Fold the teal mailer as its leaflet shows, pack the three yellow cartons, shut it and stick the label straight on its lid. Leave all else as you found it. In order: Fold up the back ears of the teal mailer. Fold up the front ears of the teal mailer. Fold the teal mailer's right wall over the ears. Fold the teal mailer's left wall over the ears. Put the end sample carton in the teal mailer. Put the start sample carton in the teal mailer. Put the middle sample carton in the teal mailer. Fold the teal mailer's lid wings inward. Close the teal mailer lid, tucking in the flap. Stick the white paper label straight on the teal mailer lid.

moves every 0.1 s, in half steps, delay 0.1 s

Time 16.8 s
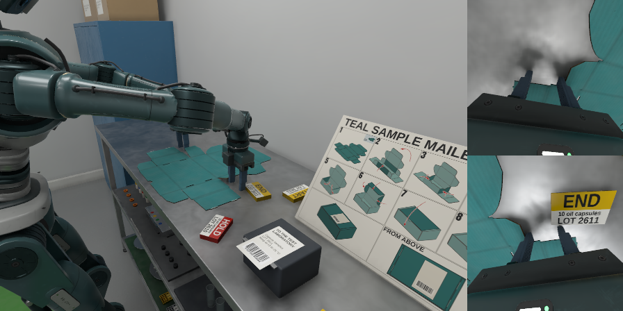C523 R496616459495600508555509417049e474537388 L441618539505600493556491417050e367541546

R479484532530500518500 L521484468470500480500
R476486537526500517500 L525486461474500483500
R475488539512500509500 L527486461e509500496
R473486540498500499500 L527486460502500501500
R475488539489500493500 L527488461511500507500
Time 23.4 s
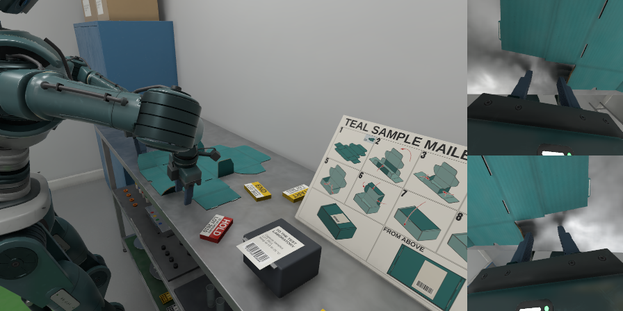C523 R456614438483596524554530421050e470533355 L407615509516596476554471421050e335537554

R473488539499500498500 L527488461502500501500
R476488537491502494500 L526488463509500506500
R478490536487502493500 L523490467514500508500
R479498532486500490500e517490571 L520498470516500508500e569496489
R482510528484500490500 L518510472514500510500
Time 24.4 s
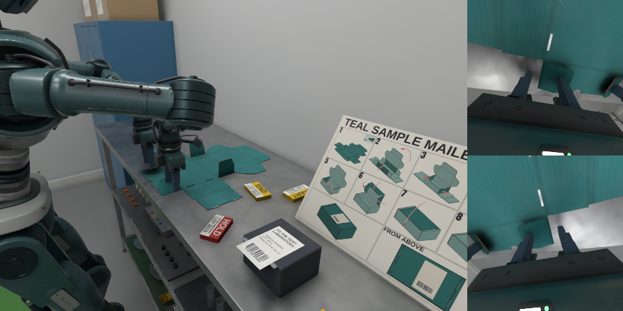C523 R446615454495600507555509417050e475533385 L418616493505600493555492417050e364539548

R499504502495500497500
hold
R500500500
hold
R500496500 L500496500501500502500
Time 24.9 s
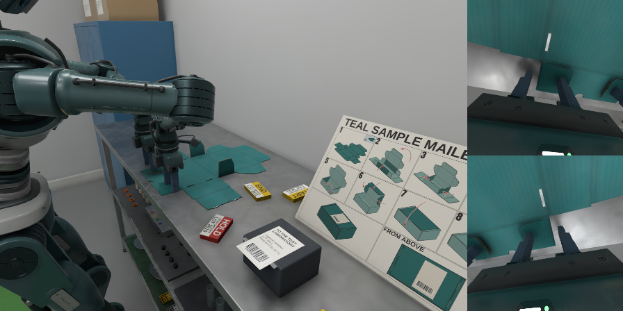C523 R445616455500600501556501417050e475533391 L418617492502600499555498417050e369540546

R503472497496500499500 L498474501505500503500
R504448493493500496500 L497448505507500504500
R509434488 L491434512e493456511
R518436486498500499488 L487438519502498501500
R546456512497500503500 L486464513507500487500
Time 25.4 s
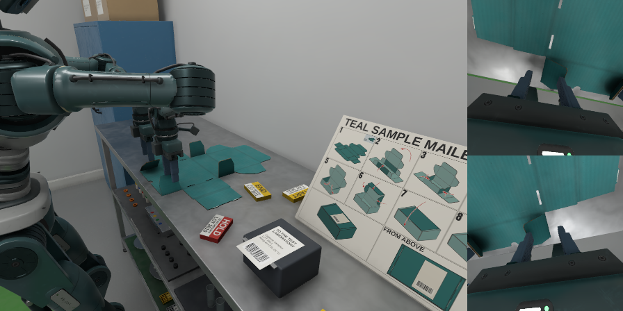C523 R447605453501600498556498417050e475528389 L417606494499600502556502417050e369534547

R571478544496500507500 L491494502515500475500
R584494559496500507500 L497508497519500468500
R586502560496500507500 L497508495519500466487
R586504558496500507500 L495508495519500468500
R586506558496500507500 L497512495521500468500
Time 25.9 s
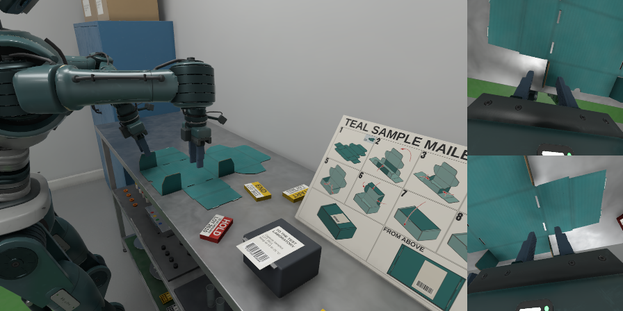C523 R467600465494600495556499417038e475526394 L415604495525595517556500417041e365533549

R582516557496500507500 L501514498521500468500
R576526551496500507484 L502514499520500470500
R551542534497500505500 L504514499520500470500e521532483
R526552517 L504514499521500468485e522536479
R509538504500500500500 L508514502521500468500e520538478
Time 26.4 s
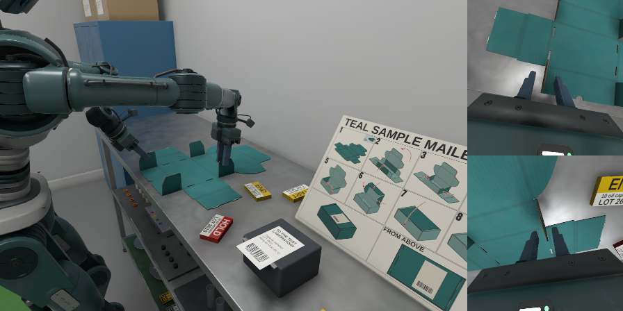C523 R485607478487599491556500417024e469533412 L415608494550579534556500417037e369541545

R502516501 L509514504521500468500
L506508502514502479500
L502502501
L502500501500500500500
hold
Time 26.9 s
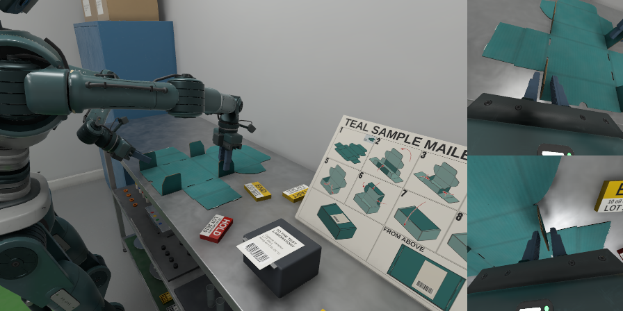C523 R485610478487599492556500417022e467536415 L416611495564564543555500417022e372549541

hold
R503500503500498500500 L501500498500498500500
R505500505500498500478 L502500499500498500478
hold
R502500501
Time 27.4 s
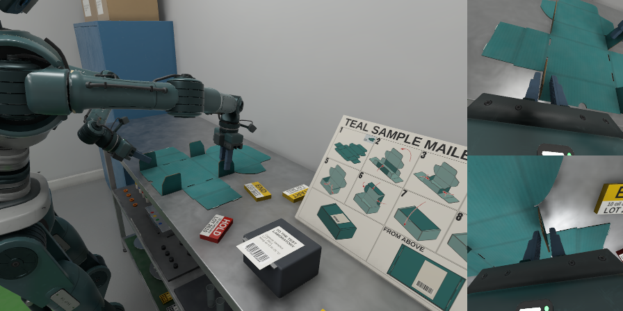C523 R486610479487599491557500418015e467537416 L416611494563564543556500417015e373549541

hold
R500500500
hold
R500500500501500498500 L502500501499498502500
R498498499507500489500 L505496503493498513500
R493494496514500477500 L509494506483498525500
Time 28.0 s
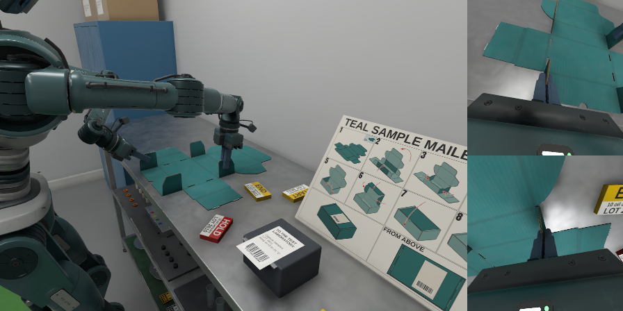C523 R486610479488599492557500418002e467537416 L417611494563565543556500417002e373549541

R491494494520500472500 L512494509480498530500e483456525
R489494493522500473500e521470445 L512494509479498532500e486456521
R489494493521498475500 L512496509479498532500e487460517
R487496495519498474500 L512498511477498531500e489464512
R487496495520500472500 L512500511477498531500
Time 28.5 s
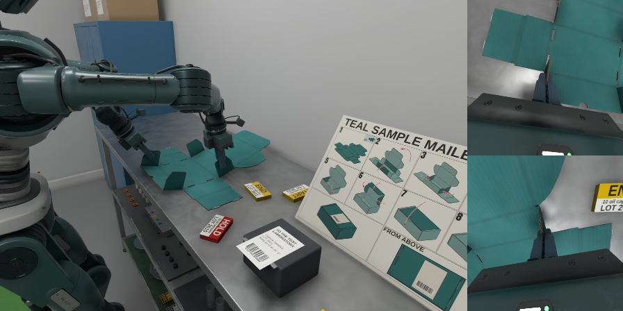C523 R484609477513599509557500418002e473530402 L419609496542586529556500417002e368538546

R487496495520498472500 L512502509479498532500
R487498495520498472500 L512502509479498532500
R485500494519498474500 L512504509479498532500
R485500494519498474500 L514506510479498532500
R485500494519498474500 L514508510481498532500
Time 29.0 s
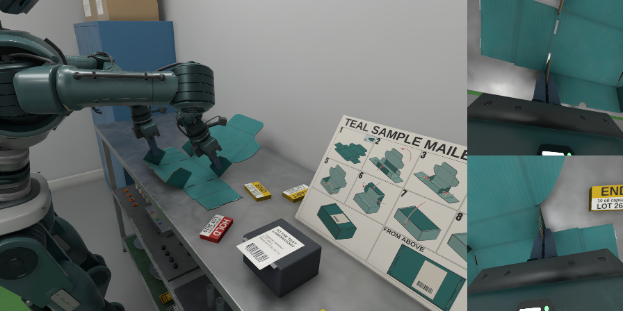C523 R481608475540588526556499417002e475528394 L423608499514599509556499417002e367532548

R488500499512498485500 L514510510481498532500
R493502502505498495500 L512510509480498530500
L512512509480498530500
L513514507480500530500
R498500501 L513514507482500530500
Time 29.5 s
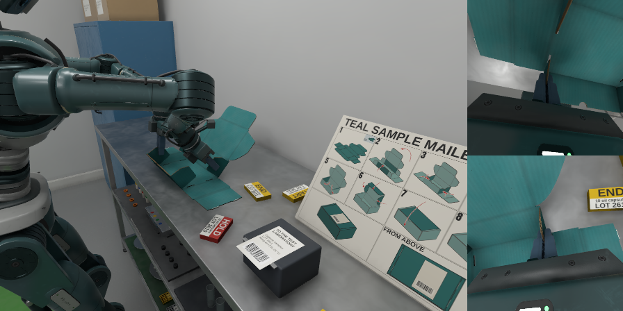C523 R480608474551579534556499417002e475531392 L426608501483598487557499418002e373535544

L513516507482500528512
L507512504489498518500e528512478
L502508501
hold
L501502502502500499520
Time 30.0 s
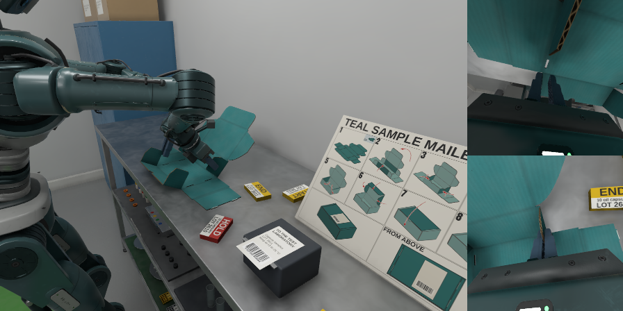C523 R479608474550580535557500418002e475531392 L429610503464590474557500418014e380539539

L524500519507500489500
L552496538516500479500
L564496546519500474490
L567500544520500472500
L562508541517500474500
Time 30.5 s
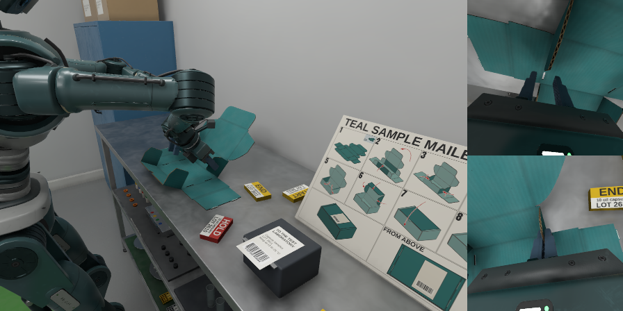C523 R479608474550580534557500418002e475531392 L438610509476596484557500418030e382537538

L556512538517500475500e512492493
L535510524510500484500
L514502510
hold
L498500499500500500478
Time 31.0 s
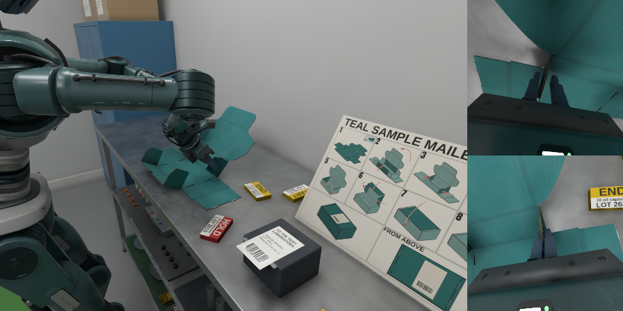C523 R479608474550580534557500418002e475531392 L450612517493600495557500418022e384535537

hold
hold
hold
hold
L502500499500500500500
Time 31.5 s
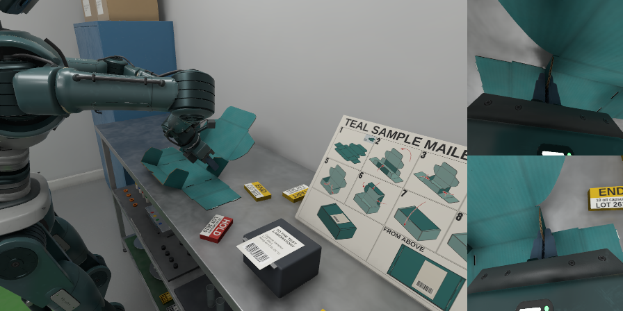C523 R479608474550580534557500418002e475531392 L449612517493600495557500418002e383535537

R499500502501500498512
hold
hold
R500500500502500501500
R497500497502500501522
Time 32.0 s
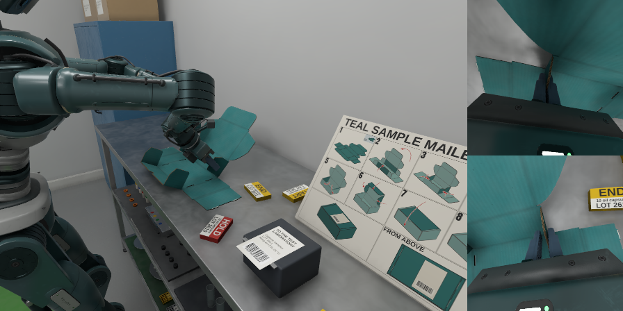C523 R479608474551579534557499418014e475531392 L449612517492600495557500418002e384535537

R467494477503500495500
R434490454507500489500
R416488441509500488492e500512484
R414492440509500488500
R422498449507500489500
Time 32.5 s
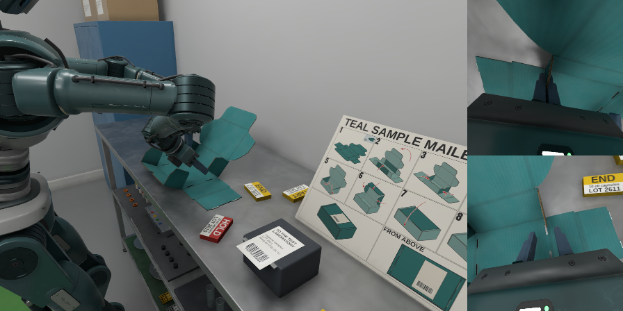C523 R467606466555574538557500418033e475533389 L449612517492600495557500418002e384535537

R431504457506500491500e496482555
R456504472e493454573
R487500488501500496500e493472542
hold
R502502501500500500476
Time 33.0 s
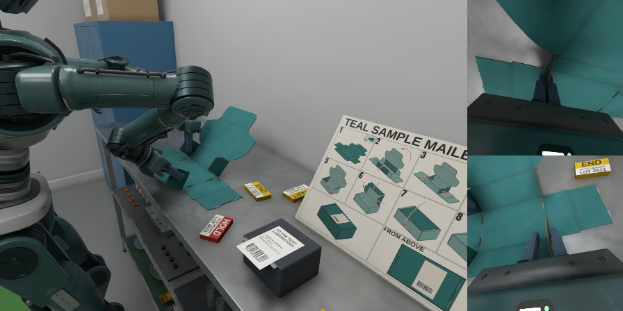C523 R453606456560568542557500418024e474530398 L449612517492600495557500418002e384535537

hold
hold
R500500500
hold
hold
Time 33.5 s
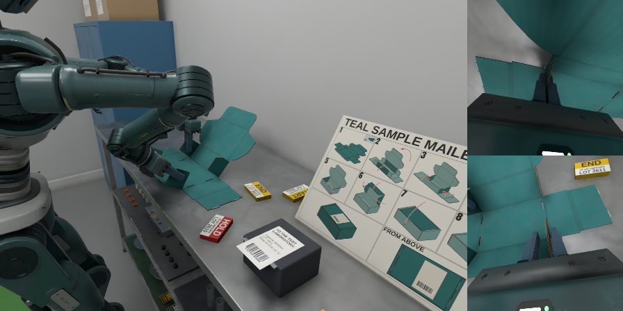C523 R453607456560568542557500418024e474530398 L449612517492600495557500418002e384535537

hold
hold
hold
hold
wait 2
R505500505493500513507 L501500498501500498507
